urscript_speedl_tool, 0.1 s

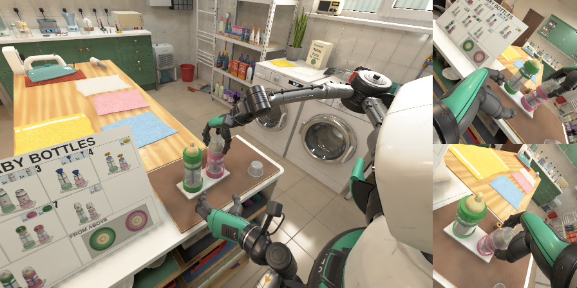R 25 415 527, -2 100 0, -77 -2 63, 51, tips 16 13 124, 24 78 125, 6 78 125, -10 43 56, -22 42 50. L 36 460 353, -5 34 94, 100 0 5, 70, tips 15 -5 125, 24 -90 126, 6 -90 126, -10 -41 66, -22 -39 60. Base. Camera 1420, 4 61 79, 100 -6 0

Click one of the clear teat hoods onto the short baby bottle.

speedl(in_tool([0.000, 0.003, -0.024, 0.00, 0.00, 0.00]), a=5) # right
rq_move(159) # right
set_thumb([0.000, 0.000, 0.000]) # right
set_index([0.000, 0.000, 0.000]) # right
set_middle([0.000, 0.000, 0.000]) # right
set_ring([0.000, 0.000, 0.000]) # right
set_little([0.000, 0.000, 0.000]) # right
speedl(in_tool([0.000, 0.000, 0.000, 0.00, 0.00, 0.00]), a=5) # left
rq_move(69) # left
set_thumb([0.000, 0.000, 0.000]) # left
set_index([0.000, 0.000, 0.000]) # left
set_middle([0.000, 0.000, 0.000]) # left
set_ring([0.000, 0.000, 0.000]) # left
set_little([0.000, 0.000, 0.000]) # left
set_base([0.000, 0.000, 0.00])
